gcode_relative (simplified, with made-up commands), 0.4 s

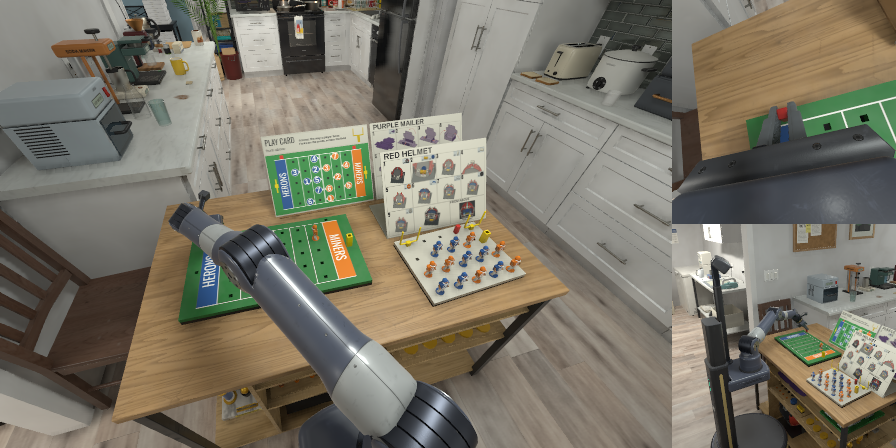R 766 371 73, 65 0 -76, -1 -100 -1, 13. Base. Head -14 44. Camera 22 134 726, 70 -18 -69, -25 -97 0

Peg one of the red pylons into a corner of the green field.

G91 G1 X0.4 Y-0.2 Z-10.7 A0.0 B0.0 C0.0 S0.0
